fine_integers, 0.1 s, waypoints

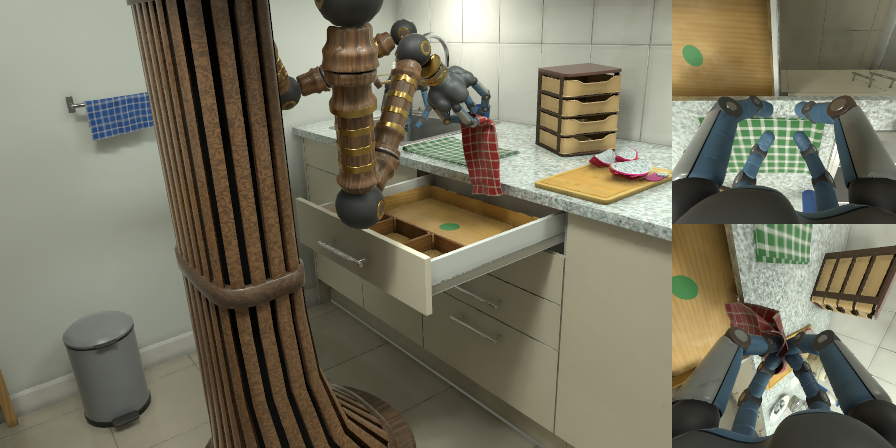R 600 -33 1095, 72 -1 -69, 48 -70 52, 7, tips 0 -15 174, 10 0 171, 3 11 171, -10 -3 171. L 638 315 1028, 0 0 -100, -71 71 0, 50, tips 0 35 179, 35 0 179, 0 -35 179, -34 0 179. Base. Camera -528 -1170 1413, 47 81 -35, 84 -53 -8
59958,-3287,109536,24331,10075,10385,697,0,-1536,17354,1017,-38,17089,254,1121,17084,-1032,-273,17076,63803,31452,102833,12009,-29007,55,4955,0,3455,17921,3457,19,17895,7,-3460,17902,-3430,11,17879,0,0,0

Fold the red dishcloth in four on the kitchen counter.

60137,-3297,107879,24534,10128,10267,0,0,263,16113,-1285,-13,15382,47,-1324,15303,1339,37,15341,63764,31427,102787,12038,-29117,225,4952,0,3463,17921,3465,19,17891,7,-3471,17898,-3439,11,17874,-22,31,0
